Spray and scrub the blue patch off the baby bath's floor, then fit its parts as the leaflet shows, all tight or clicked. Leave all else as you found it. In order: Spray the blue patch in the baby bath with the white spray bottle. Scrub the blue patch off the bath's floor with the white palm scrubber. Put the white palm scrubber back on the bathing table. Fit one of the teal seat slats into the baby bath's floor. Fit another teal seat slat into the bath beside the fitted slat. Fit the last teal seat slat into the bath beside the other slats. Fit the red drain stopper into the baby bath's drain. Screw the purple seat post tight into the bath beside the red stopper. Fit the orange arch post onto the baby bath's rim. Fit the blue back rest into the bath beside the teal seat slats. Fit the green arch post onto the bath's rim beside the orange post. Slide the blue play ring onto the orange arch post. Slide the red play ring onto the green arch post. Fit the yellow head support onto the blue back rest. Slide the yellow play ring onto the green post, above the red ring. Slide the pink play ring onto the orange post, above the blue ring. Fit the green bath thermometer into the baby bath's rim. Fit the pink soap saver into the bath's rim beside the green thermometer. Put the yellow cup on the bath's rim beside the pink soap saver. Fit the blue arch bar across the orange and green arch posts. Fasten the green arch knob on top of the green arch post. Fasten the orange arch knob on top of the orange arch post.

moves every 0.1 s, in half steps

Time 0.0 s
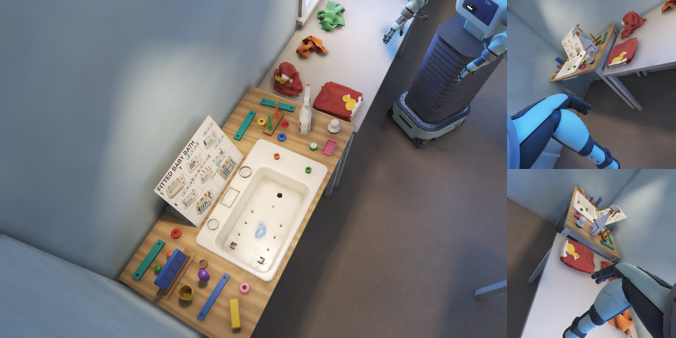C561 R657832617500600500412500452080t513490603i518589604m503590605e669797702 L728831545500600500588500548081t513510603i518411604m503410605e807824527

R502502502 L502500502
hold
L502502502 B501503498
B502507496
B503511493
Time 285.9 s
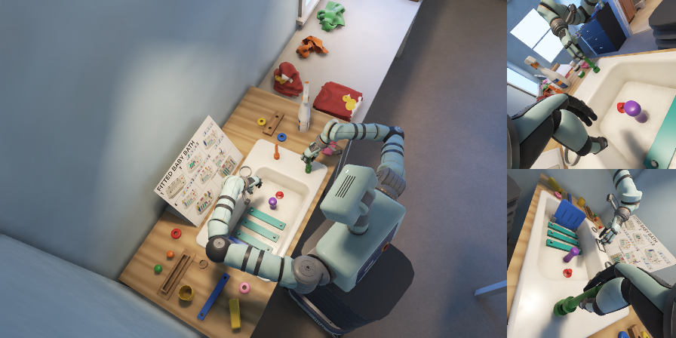C561 R539847444500600499404500471008t512530605i518552605m503550606e629827460 L476852412500600499431500427030t512482604i518440605m503440605e451790327

R500506498t501510497i500493498m500497498
R501506496
R501506496
R500506498
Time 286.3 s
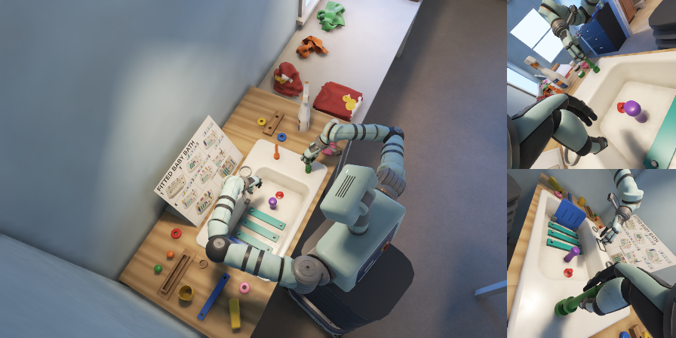C561 R539848444500600499404500471008t512530605i519552606m503549605e629828460 L476852412500600499431500427030t512482604i518440605m503440605e451790327

R500508498
R502510498
R502512498
R500500500
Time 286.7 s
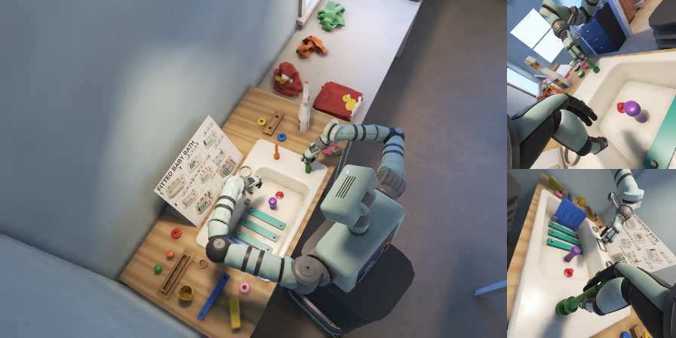C561 R539849444500600499404499471007t512530605i519552605m503549604e630828459 L476851412500600500431500427030t512482604i518440605m503440605e451790327

hold
hold
hold
hold
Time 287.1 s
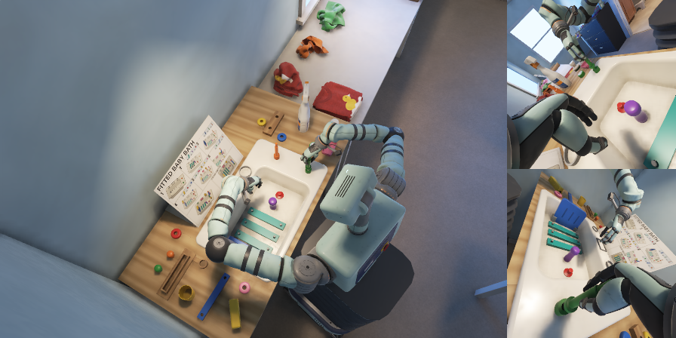C561 R539848444500600499404500471007t512530605i519552606m503549604e629828460 L476852412500600499431500427030t512482604i518440605m503440605e451790327

hold
R500492498
R496484499
R489486502
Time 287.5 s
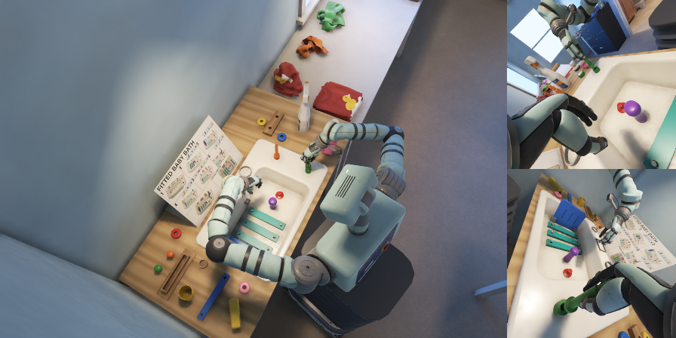C561 R538846444500600499404500471007t512530605i519552606m503549605e629826460 L476852412500600499431500427030t512482604i518440605m503440605e451790327

R483494503
R479498502
R481500502t502510497m501499500
R489500502
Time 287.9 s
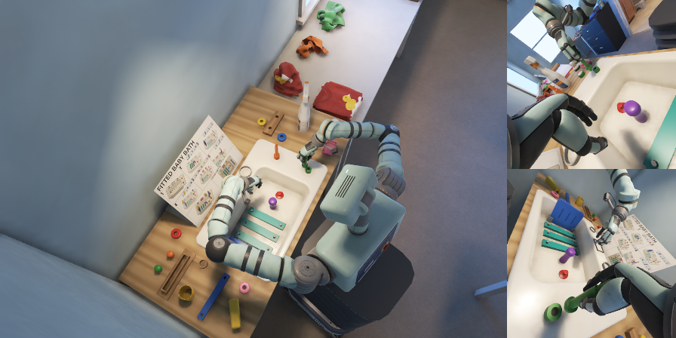C561 R534845445500600499404500471007t512530605i519552606m503549605e624826462 L476852412500600499431500427030t512482604i518440605m503440605e451790327

R498500500
hold
hold
hold
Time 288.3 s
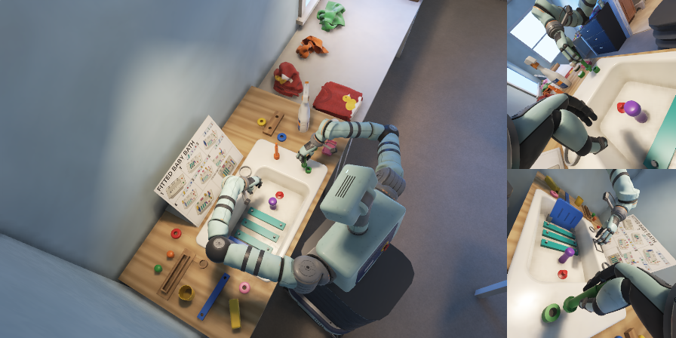C561 R534845446500600499404500471008t512530605i519552606m503549605e624826462 L476852412500600500431500427030t512482604i518440605m503440605e451790327

hold
R505502497500500502500
R511502496
R513502495498500500500
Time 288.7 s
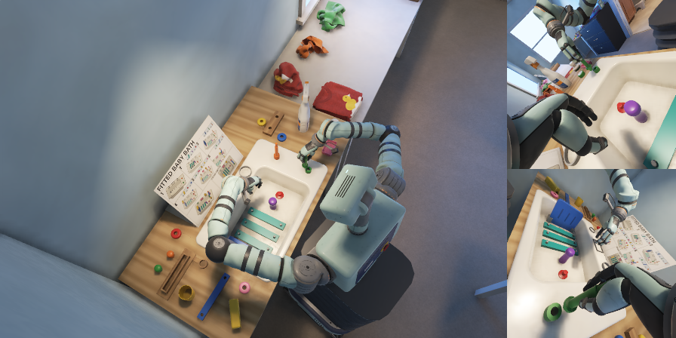C561 R535845445499600499404499471008t512530605i519552606m503549605e625826461 L476852412500600499431500427030t512482604i518440605m503440605e451790327

R511502494
R511502494498500502500
R511504494
R511504496
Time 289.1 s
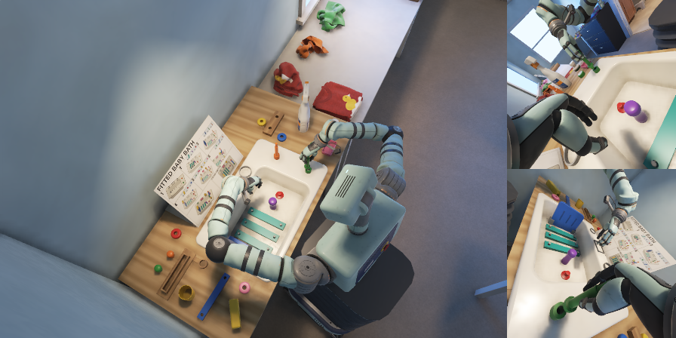C561 R537846445499600497404498471008t512530605i519552606m503549605e628826460 L476852412500600500431500427030t512482604i518440605m503440605e451790327

R511502496498500500500
R511504496
R507504495
R503504497
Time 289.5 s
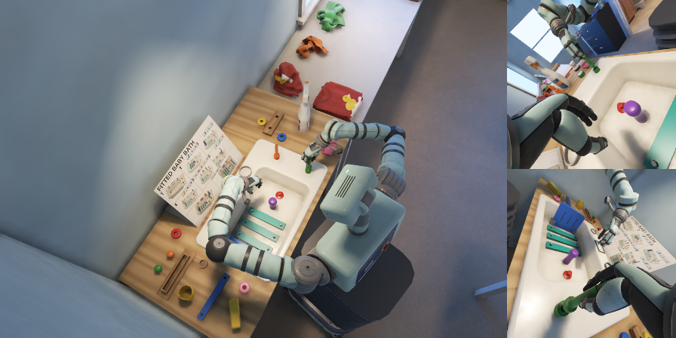C561 R539846444499600496404498471008t512530605i519552606m503549605e630826460 L476852412500600499431500427030t512482604i518440605m503440605e451790327

R500506498
R500508498
hold
R503506497
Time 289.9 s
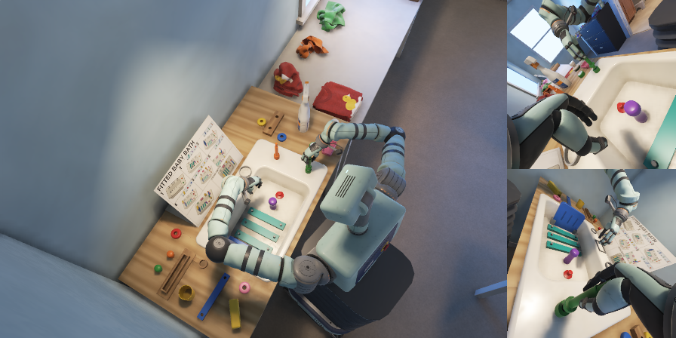C561 R539847444499600496404498471008t512530605i519552606m503549605e630827460 L476852412500600499431500427030t512482604i518440605m503440605e451790327

R503508497
R500506498
R500506498
R500508498
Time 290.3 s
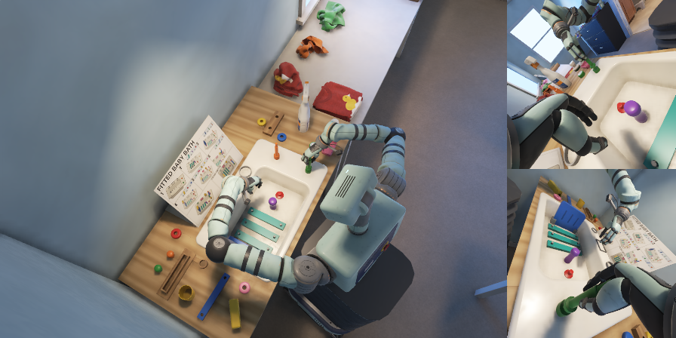C561 R539849444499600496404498471008t512530605i519552606m503549605e631828459 L476852412500600499431500427030t512482604i518440605m503440605e451790327

R500510498
R500510498500500502500
hold
hold
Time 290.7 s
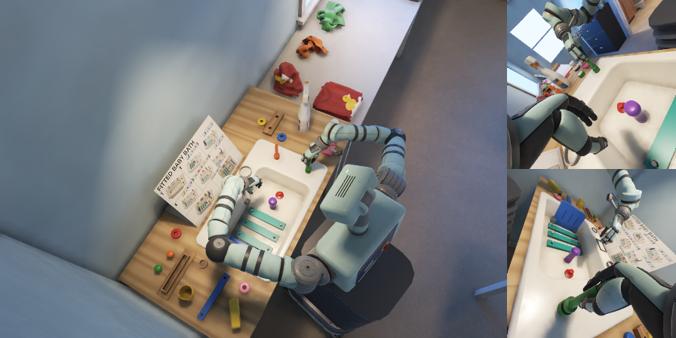C561 R539850444498600496404497471008t512530605i519552606m503549605e631829458 L476852412500600499431500427030t512482604i518440605m503440605e451790327

hold
R500506498t503510497i498492498m500497499
R500518498
R500524498
R501524496
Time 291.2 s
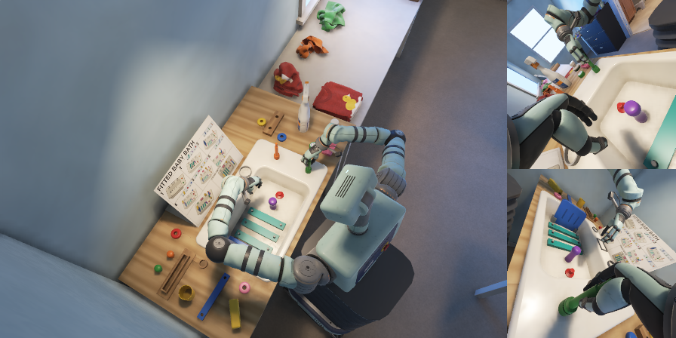C561 R539852444498600496404497471007t513530605i518552606m503549605e631831458 L476852412500600500431500427030t512482604i518440605m503440605e451790327

R502528498
R502524498
R502520498
R500520498t500511497m500499500
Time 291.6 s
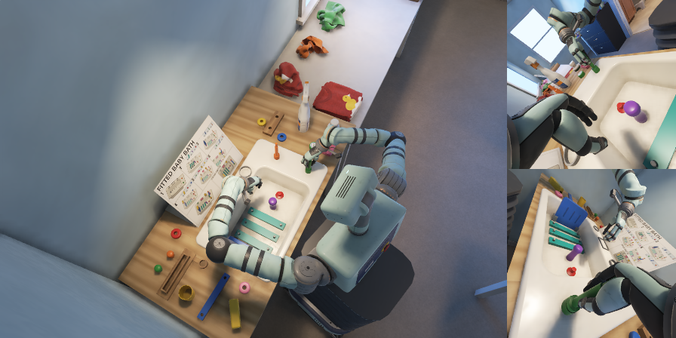C561 R539855444498600496404497471007t514530605i518551606m503548605e632832457 L476852412500600500431500427030t512482604i518440605m503440605e451790327

R500522498
R502524500
R502526500
hold
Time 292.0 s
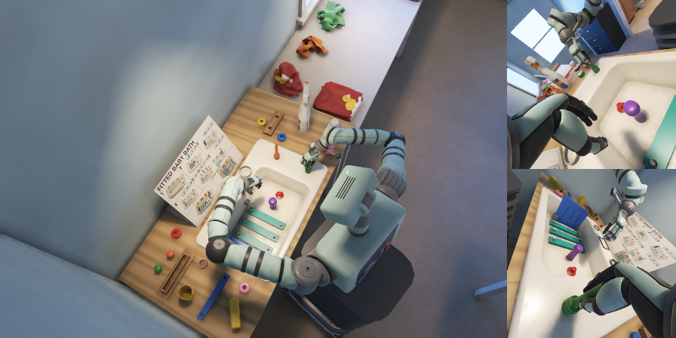C561 R539856444498600496404497471008t513529606i518550605m503548605e631832457 L476852412500600500431500427030t512482604i518440605m503440605e451791327

hold
R504526501
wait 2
R504514501
R504506501t500509497i500496498
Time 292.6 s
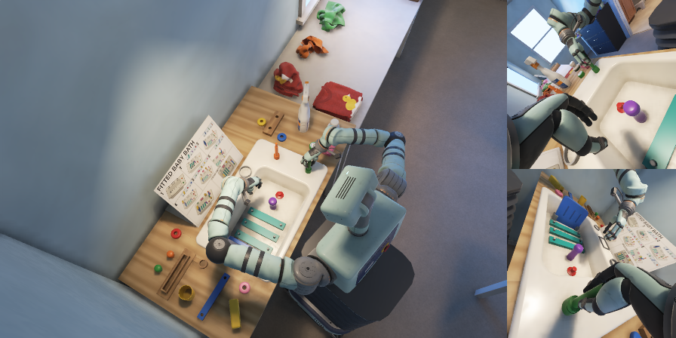C561 R539856444498600496404498471008t513529605i518550606m503548605e631832457 L476852412500600500431500427030t512482604i518440605m503440605e451791327

R504504501t500503499i500498499
Rt500499500i499500500m500501500
Rt500499500i500501500
Rt500498500i500502500m500502500
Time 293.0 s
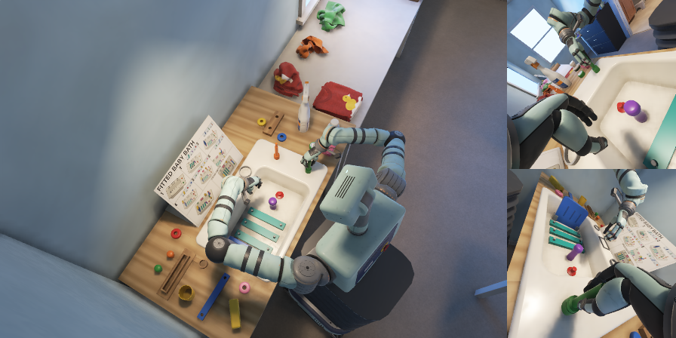C561 R539855444499600496404498471011t514527606i518552606m503550605e631832457 L476852412500600500431500427030t512482604i518440605m503440605e451790327

Rt500498500i500502500m500503500
R504500501t500493500i500505500m500506500
R504478501t499491499i500508500m500510500
R504450501t499493499i500506500m500508500
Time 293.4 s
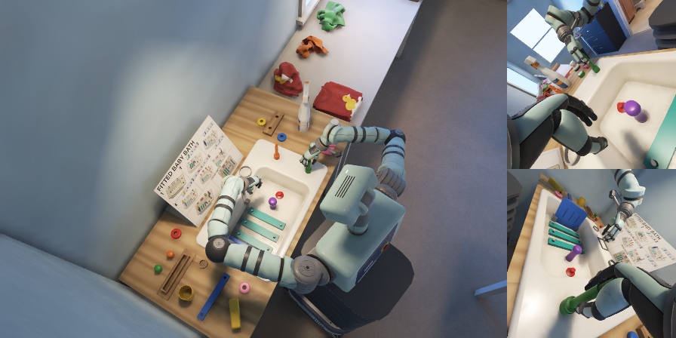C561 R539852444499600496404497471024t513520605i518558606m503557605e631830458 L476852412500600500431500427030t512482604i518440605m503440605e451790327

R502424498t499497499i500503500
R500416500500504500500i500499500m501500500e485446521
R491442512495516503500t500496500i500505500m501505500
R484478525493528505500t500490500i500510500m501510500
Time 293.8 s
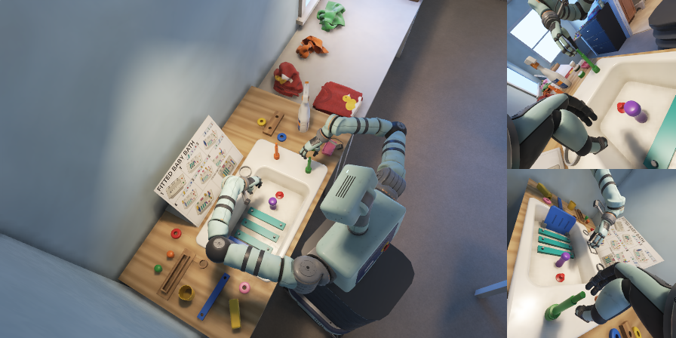C561 R538837447496600494402495479031t512517605i518561606m504561605e630820462 L476852412500600500431500427030t512482604i518440605m503440605e451790327

R483504531491532504500t500485500i500516500m500516500
R483516533492534507500
R481518533492534507500
R481518531492534507500
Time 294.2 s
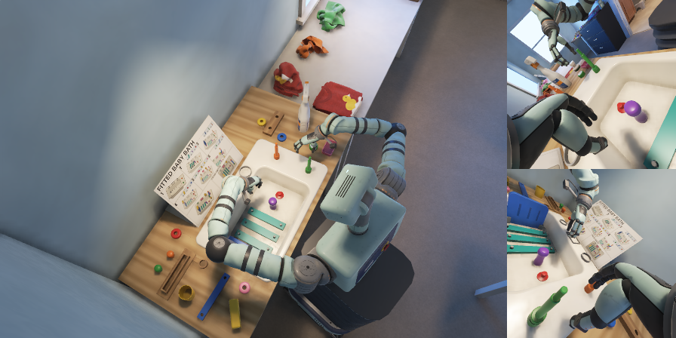C561 R534839453491599490400492502058t512505605i518575606m504575605e630822461 L476852412500600499431500427030t512482604i518440605m503440605e451790327

R482518529492534507500
R484520529493534505500
R483520531493532505500
R483518531492532507500
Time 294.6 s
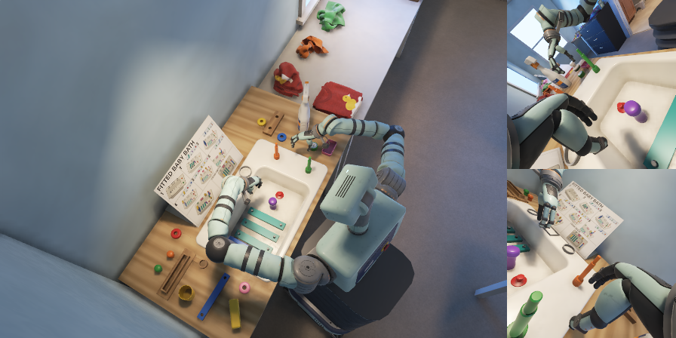C561 R529844462483598486406488531059t512503605i518576606m503576605e629825460 L476852412500600500431500427030t512482604i518440605m503440605e451790327

R482518529492534507500e484524497
R482518529493534505500e480526498
R482518529493534505500
R483518531493534505500
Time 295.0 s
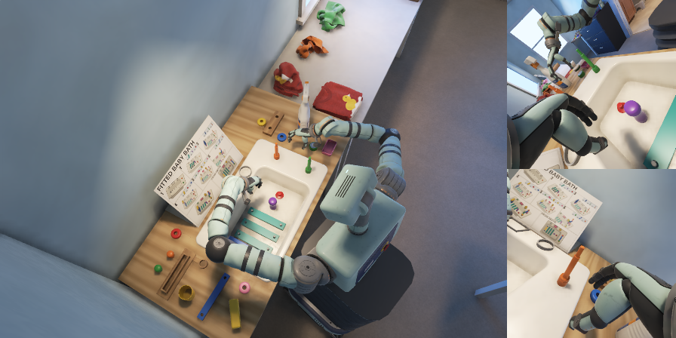C561 R524848469476596485418488556059t512503605i518576606m503576605e626830460 L476852412500600500431500427030t512482604i518440605m503440605e451790327

R483518531493534505500
R482518529492534507500
R482518529494532507500
R484518529493532505500
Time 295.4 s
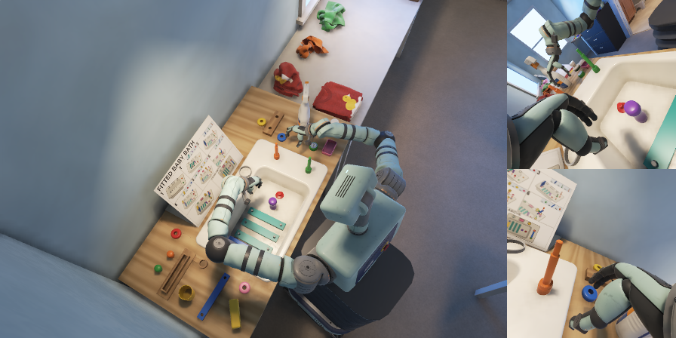C561 R520851476468594486435489575059t512503605i518576606m503576605e622834459 L476852412500600500431500427030t512482604i518440605m503440605e451790327

R484518529493534505500
R482518529493534505500
R482518529493534505500
R482518529492534507500
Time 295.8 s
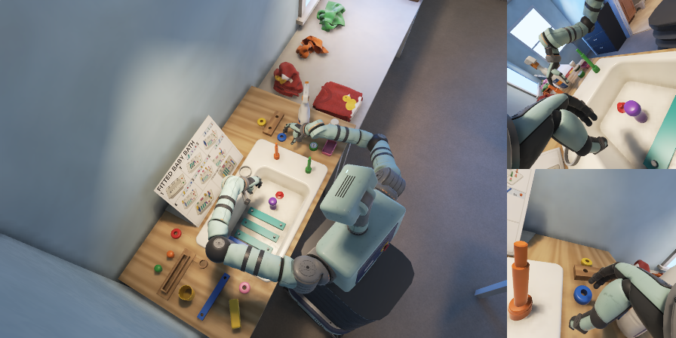C561 R515855484461592489458493590059t512503605i518576606m503576605e615838458 L476852412500600500431500427030t512482604i518440605m503440605e451790327

R482518529492534507500
R482518529493534505500
R484518529495534505500
R484518529495532505500
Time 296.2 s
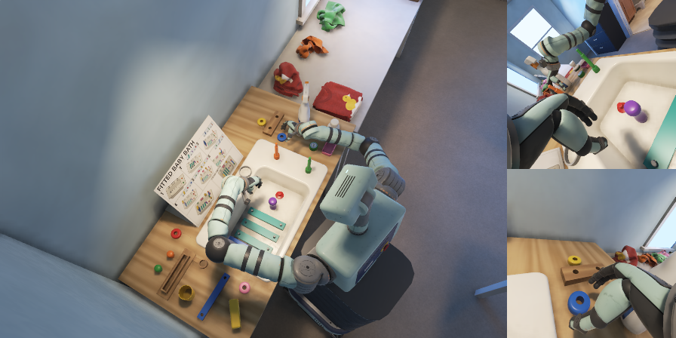C561 R511859491455589495483497598059t512503605i518576606m503576605e607842457 L476852412500600500431500427030t512482604i518440605m503440605e451790327

R485514523493528505500
R488512518495524503500
R494506509
R500502502500504500500
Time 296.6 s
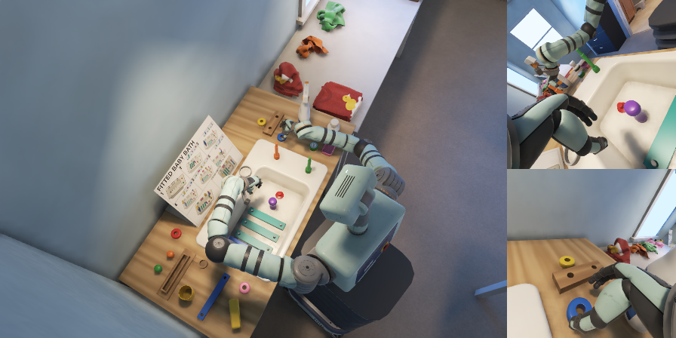C561 R509861495453588498497500600059t512503605i518576606m503576605e601844455 L476852412500600500431500427030t512482604i518440605m503440605e451790327

hold
hold
hold
R501522494
R500542492t500503500i500499500m500497500
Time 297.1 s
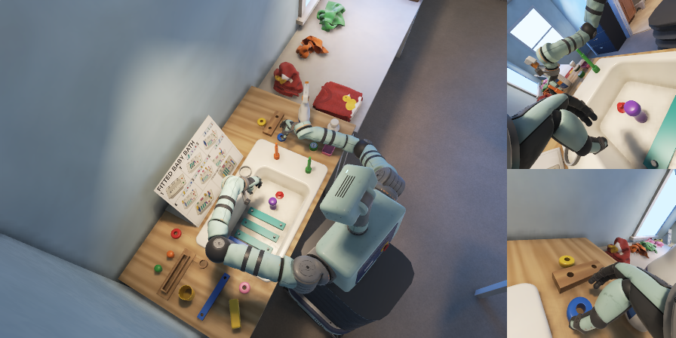C561 R509863494453588498497500600059t512503605i518576606m503576605e601845455 L476852412500600500431500427030t512482604i518440605m503440605e451790327

R501544494502498500500t500505500i500496500m500495500
R503536497m500495500
R502522498t500505500m500495500
Rt500504500i500496500m500495500
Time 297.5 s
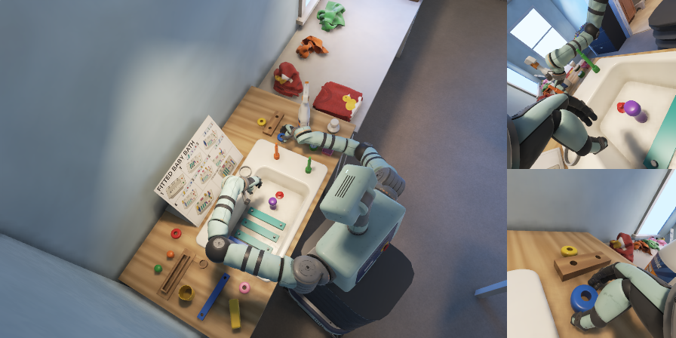C561 R509870494453588498496500600051t513508605i518572606m504571605e602848453 L476852412500600500431500427030t512482604i518440605m503440605e451790327

Rt500504500i500496500m500495500
Rt500504500i500496500m500495500
Rt500504500i500496500m500495500
Rt500504500i500495500m500495500
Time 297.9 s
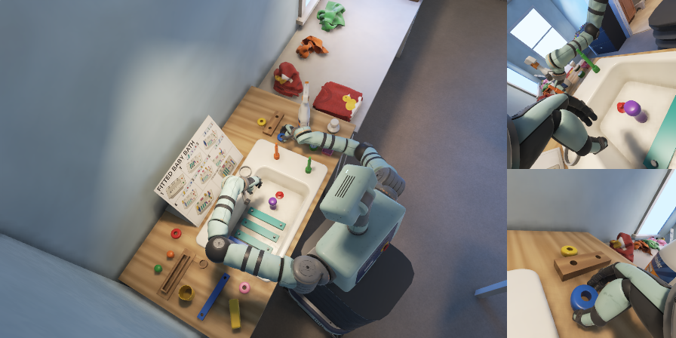C561 R509870494453588498496500600042t513512605i518568606m504565605e602848453 L476852412500600500431500427030t512482604i518440605m503440605e451790327

Rt500504500i500495500m500495500
Rt500499500i500499500m500499500
Rt500506499i500497499m500499499
Rt501511498i500495499m500498499
